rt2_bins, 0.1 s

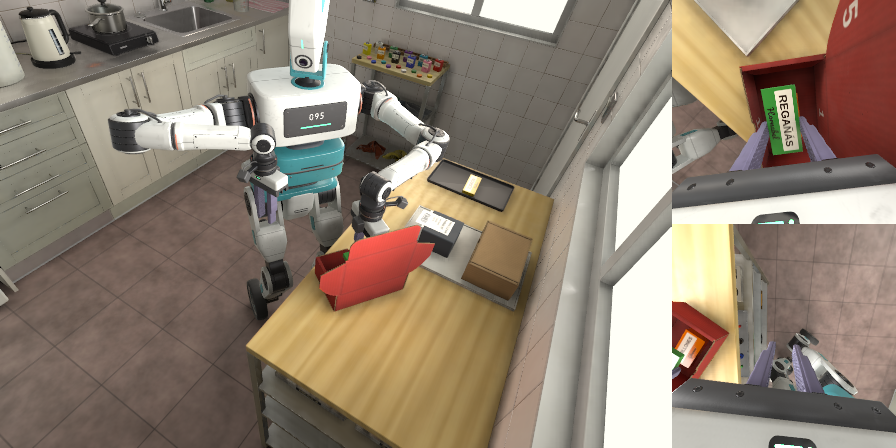R 299 -209 164, 0 0 -100, -87 -49 1, 32. L 494 20 104, 0 1 -100, 100 0 0, 55. Base. Camera 1111 -420 932, -64 35 -69, 41 91 8

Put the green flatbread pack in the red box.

0 128 128 128 128 128 128 192 128 125 117 128 128 128 151 128 128 128
